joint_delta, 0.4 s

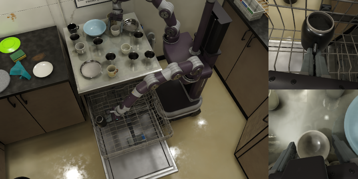R joints 36 24 11 85 -147 -67 68, 468 -350 901, 25 44 -86, 87 -50 0, 90. L joints 5 83 6 53 -101 -8 -87, 705 213 565, 60 -9 -80, -12 -99 2, 8. Torso joints 522. Base. Camera 752 1006 2241, -16 -50 -85, -95 31 0

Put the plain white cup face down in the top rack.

R500501500499499499501444 L500498505496505500495492 B500500500
